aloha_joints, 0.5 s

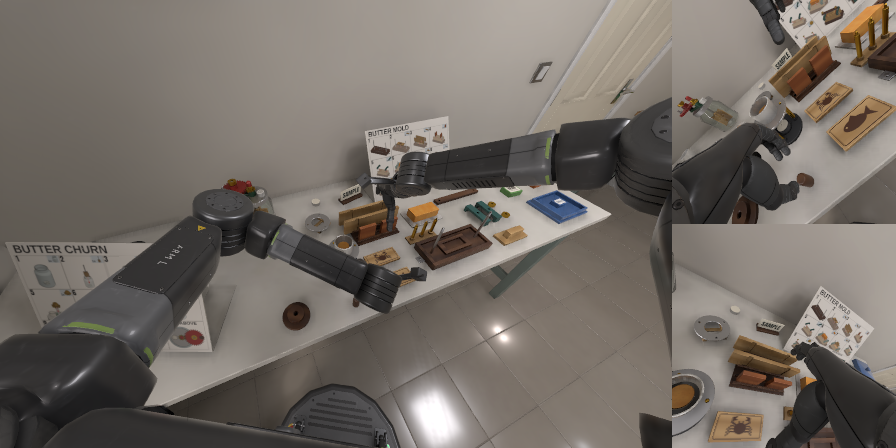R joints 111 18 -130 88 73 -40 75, 578 -71 202, 0 0 -100, 99 16 0, 96, tips 15 -31 112, 21 125 112, 4 125 113, -13 126 109, -29 119 91. L joints 78 8 -108 107 42 -99 127, 381 -15 89, 0 0 -100, -93 -37 0, 38, tips 15 -20 124, 23 -73 125, 6 -73 125, -10 -40 66, -21 -39 59. Torso joints 380. Base. Head 7 46. Camera 74 9 653, 69 9 -72, 12 -99 0
[1.355, 0.133, -1.879, 1.874, 0.740, -1.721, 2.223, 0.40, 0.015, -0.020, 0.124, 0.023, -0.073, 0.125, 0.006, -0.073, 0.125, -0.010, -0.040, 0.066, -0.021, -0.039, 0.059, 1.945, 0.314, -2.278, 1.533, 1.266, -0.704, 1.310, 1.00, 0.015, -0.031, 0.112, 0.021, 0.125, 0.112, 0.004, 0.125, 0.113, -0.013, 0.126, 0.109, -0.029, 0.119, 0.091, 0.380, 0.000, 0.000, 0.000, 0.124, 0.799]

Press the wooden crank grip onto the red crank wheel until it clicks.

[1.275, 0.123, -1.942, 1.822, 0.655, -1.677, 2.253, 0.40, 0.015, -0.021, 0.124, 0.023, -0.073, 0.125, 0.006, -0.074, 0.125, -0.010, -0.040, 0.066, -0.022, -0.039, 0.060, 1.945, 0.315, -2.278, 1.533, 1.266, -0.704, 1.310, 1.00, 0.015, -0.032, 0.112, 0.021, 0.126, 0.111, 0.004, 0.125, 0.113, -0.013, 0.126, 0.109, -0.029, 0.121, 0.087, 0.380, 0.000, 0.000, 0.000, 0.124, 0.796]
